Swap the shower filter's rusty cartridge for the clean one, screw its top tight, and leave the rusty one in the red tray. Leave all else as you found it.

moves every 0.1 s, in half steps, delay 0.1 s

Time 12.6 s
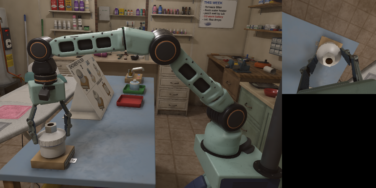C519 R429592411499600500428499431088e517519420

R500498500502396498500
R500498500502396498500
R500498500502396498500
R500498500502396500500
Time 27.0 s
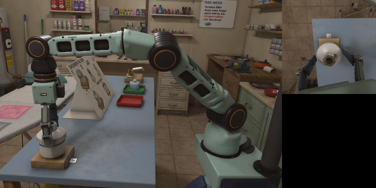C519 R430591411500600500488500599103e518522411

hold
R500500498500498500460
R498500500500498500460
R500500500500500500460
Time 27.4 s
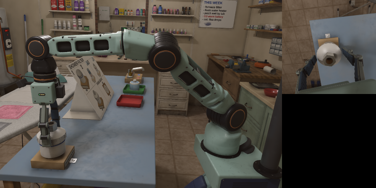C519 R430591411500600500489500599095e518522411

R500500500500500500460
R500500500500500500490
R500500500500500500490
R500500500500492500490
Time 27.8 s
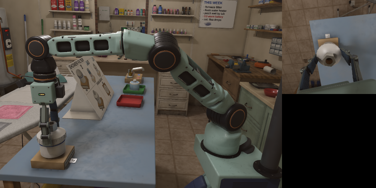C519 R430591411500600500490500599088e518522411

R500500500500456500500
R500500500500416498500
R500500500500398498500
R500500500500396500500
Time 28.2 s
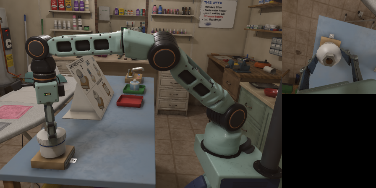C519 R430591411500600501440500580088e517521413

R500498500498396500500
R500498500498396498500
R500498500500396498500
R500498500500396498500
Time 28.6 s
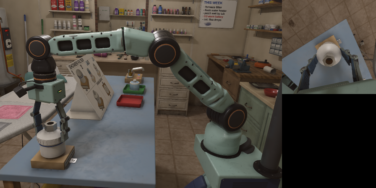C519 R430591411499600501401499513088e518520417

R500498500498396498500
R500498500498396498500
R500498500500394498500
R500496500502396498500
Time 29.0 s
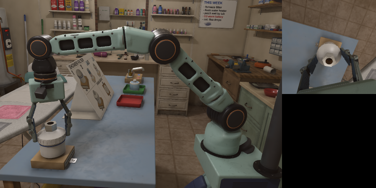C519 R430591411499600500422499438088e518518421

R500496500502396498500
R500496500502396498500
R500496500502396498500
R500496500502396498500
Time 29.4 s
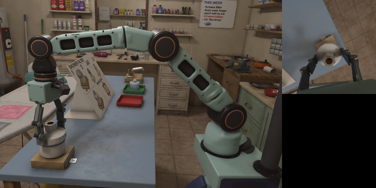C519 R430591411499600499489499401088e517518425

R500496500502396498500
R500494500502398500500
R500494500502394502500
R500494500502394502500
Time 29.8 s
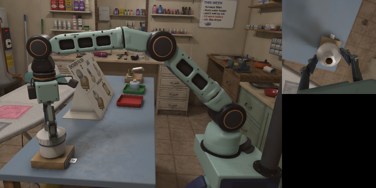C519 R430591411501600499564499423088e516519428

R500494500502396502500
R500494500500396502500
R500494500500396500500
R500494500500396500500
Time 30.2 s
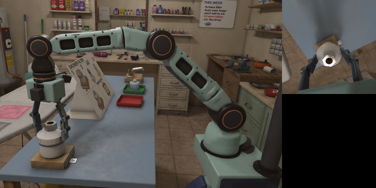C519 R430591411501600500600499493088e515520431

R500492500500396500500
R500492500500394500500
R500492500500396500500
R500492500500396500500
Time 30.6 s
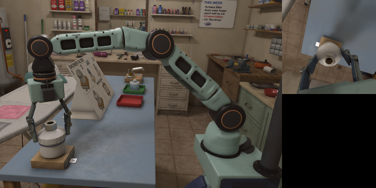C519 R430591411500600500575500566088e514520434

R500492500500394500500
R500492500500396498500
R500492500500398498500
R500490500500402500500
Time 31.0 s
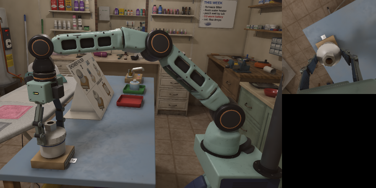C519 R430590411500600500505500600088e513521438

R500494500500440500500
R500502500500480498500
hold
hold
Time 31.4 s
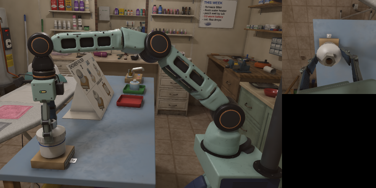C519 R429589411500600500478500598088e513522439

hold
hold
R502500500
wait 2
R500500502
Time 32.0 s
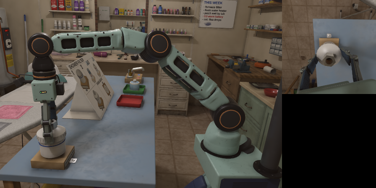C519 R430589411500600500478500598088e513522439

hold
hold
R500488500
R500474500
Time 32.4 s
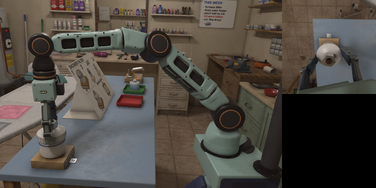C519 R430589411500600500478500598088e513522439

R500458506500504500500
R501452514500508500500
R502464530500516500500
R501482546500524500500
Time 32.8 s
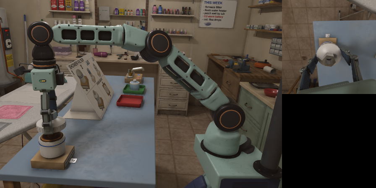C519 R430580415500600500485500599088e514521439

R500496556500532500500
R498500562500534500500
R499504564500536500500
R501504564500536500500
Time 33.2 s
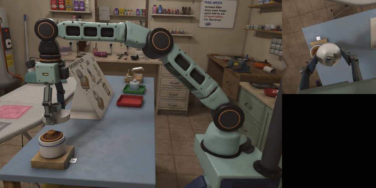C519 R430580428500600500511500599088e515519444

R500506560502536500500
R500512556502536500500
R499528548500536500500
R499540542500534500500
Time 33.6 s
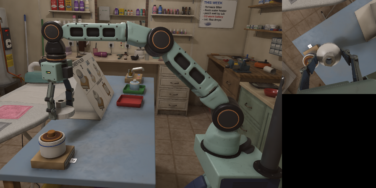C519 R430583440500600500537500593088e517519449

R500548534500534500500
R500554528500536502500
R500556526502534502500
R500558524502530500500
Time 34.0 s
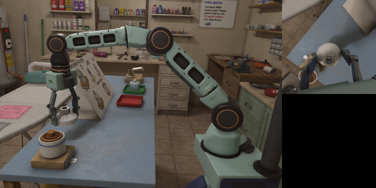C519 R430595447500600500561500580088e517519452

R499562518500522500500
R499562512500514500500
R500556504
R502548500
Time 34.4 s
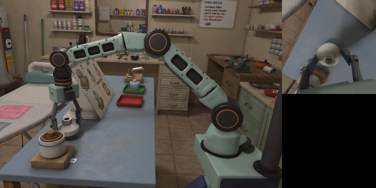C519 R430609450501600500570499572088e515522453

R500530500500500502500
R500516500
hold
R500506500500500500520
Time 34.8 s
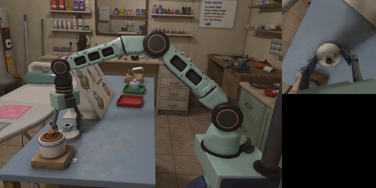C519 R430613450500600501570500572088e515522453

hold
hold
hold
hold
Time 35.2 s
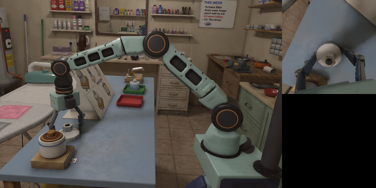C519 R430613450500600500570500571108e515522454

hold
R500486500
R500468500
R500444498
R500426494500496502460
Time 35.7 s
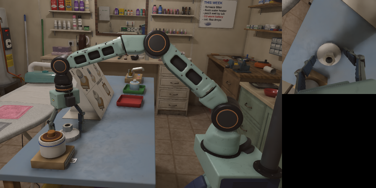C519 R430609450500600500570500572108e516520453

R501422482505492510460
R502428472509486515460
R503436460511482519461
R501442456512478523500
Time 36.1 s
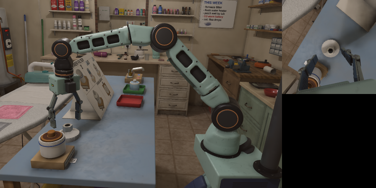C519 R430592445491599505564502577081e525511449

R501448454514478523500
R501454452514478523500
R502464444512478523500
R504472440512478523500
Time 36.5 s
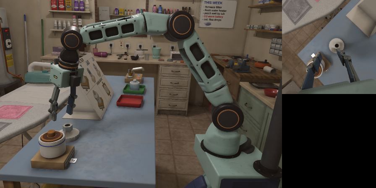C519 R430582434472595511549504587062e536502443

R503482434514476525500
R503490430514478523500
R503492432512480521500
R502494438512480521500
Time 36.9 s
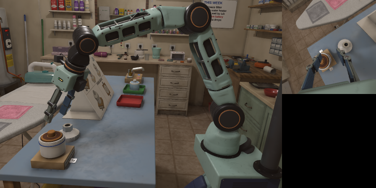C519 R431578420453587514533502594062e545497437

R501494454507484518500
R502496470505490510500
R501498488502496504500
hold
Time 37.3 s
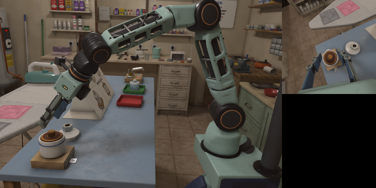C519 R431577411443581514523500597062e549496434

hold
hold
hold
R500508500500500500482
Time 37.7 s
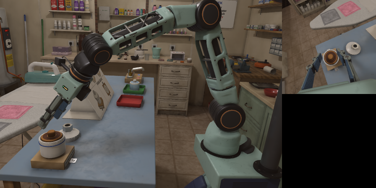C519 R431577411443581514523500597062e549496434

R500518500
R500528498
R500534498
R500534500
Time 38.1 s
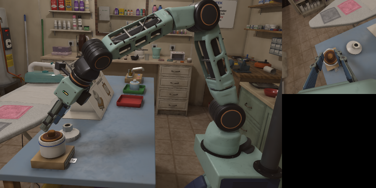C519 R431583411443581514524500597044e547496434

R500528500
R502520500
R500510500
R500504500
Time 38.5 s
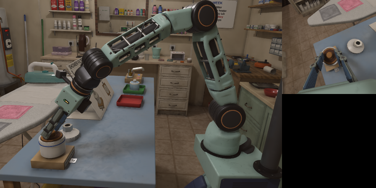C519 R431587411443581514523500597044e546497434

hold
R500500500
R500500500500500500460
R500500500500500500460
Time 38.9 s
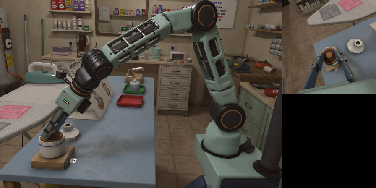C519 R431587411443581514523500597043e545497434

R500500500500500500460
R500500500500500500464
hold
hold
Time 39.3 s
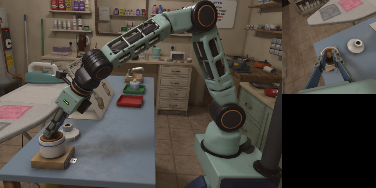C519 R431587411443581514523500597023e545497434

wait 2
R500486500
R500470500
R500444500
R500426502
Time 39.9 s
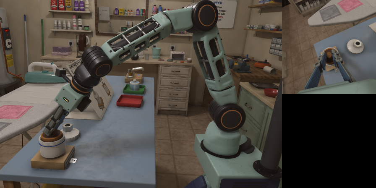C519 R431583411443581514524500597023e547496434

R502420506500502500500
R507428518500504500500
R517452539500508502500
R527478564500514502500
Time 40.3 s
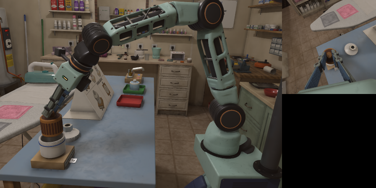C519 R432567413443581515525500597023e553494435

R534498586500518500500
R541508597500522500500
R543510599500522500500
R541510597502522498500
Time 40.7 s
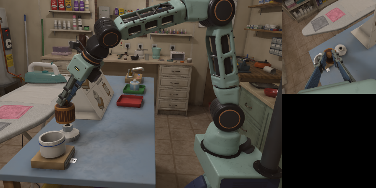C519 R440567433445580523539501592023e563491437

R541512599502522498500
R541514597500522500500
R543510595500522500500
R541510595500522498500
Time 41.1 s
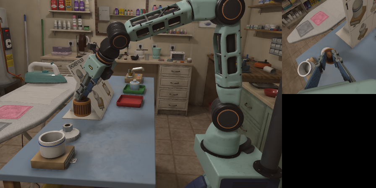C519 R449570454450581531553501585023e570490437

R541512595500520498500
R541512595502520500500
R541510595502522500500
R541510595500522500500
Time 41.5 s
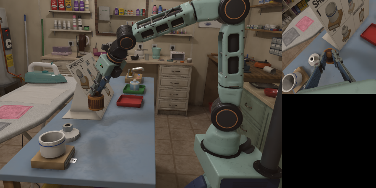C519 R459573475456581539566500575023e573490438

R541512597500522500500
R541514597502522500500
R541514595502522500500
R541514595500520500500
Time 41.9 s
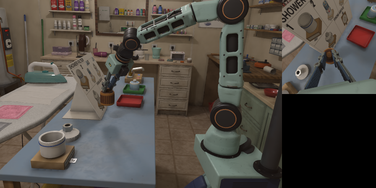C519 R467576497463581546578500563023e572490440

R543514597500520500500
R543514601502522500500
R543512599502522500500
R541512597500522500500
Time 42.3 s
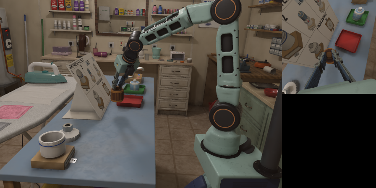C519 R477579518470581551587500550023e569491444

R541512593500522500500
R541514595502522500500
R538512590502520500500
R536510582502518500500
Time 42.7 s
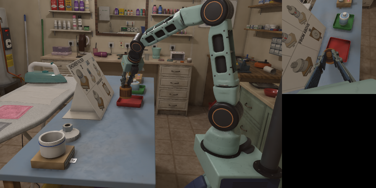C519 R486582540479581555594500535023e563492451

R528508562502514500500
R517504539500508500500
R507500518
R502500504
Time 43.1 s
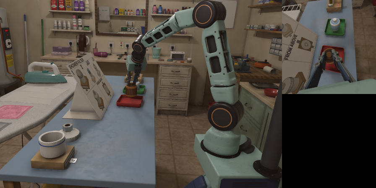C519 R491584552484581556596500527023e560494455

R500500498502500500500
hold
hold
R500498500
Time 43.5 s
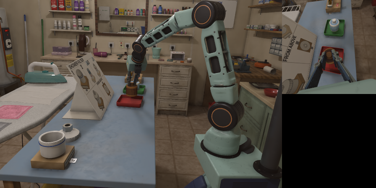C519 R491584552485581557596500527023e560494455

hold
R500504500
R498510498
R496522498
R494536496
R492542497
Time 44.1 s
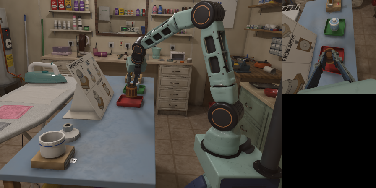C519 R491588552485581557596500526023e558495456

R494536498
R498528498
R498516498
hold
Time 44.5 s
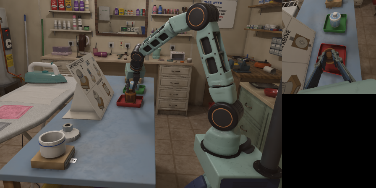C519 R489595551485581557596500526023e555496457

R500502500
R502502500500500500523
hold
hold
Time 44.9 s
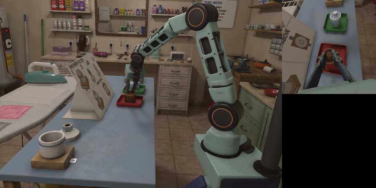C519 R489595551484581557596500526029e555496457

hold
hold
hold
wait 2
R500486502
